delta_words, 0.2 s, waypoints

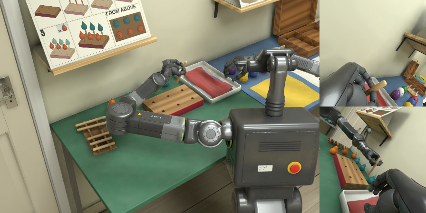R 332 956 1423, -49 87 4, -86 -50 8, 26, tips 15 26 125, 21 67 126, 4 68 125, -12 68 122, -27 69 109. L 119 926 1454, 88 31 36, 33 15 -93, 2, tips 17 -34 106, 19 -57 108, 7 -45 64, -10 -42 58, -21 -41 53. Base. Camera 1083, 0 62 78, 100 0 0

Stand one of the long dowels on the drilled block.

R right 0 open 1t500500500i500501500m500500500r500500500l500500500 L down 1 near 1 tipnear 2 ccw 4 tipright 5 close 2t500498499i501504498m500500500r500500500l501501501 B500500500
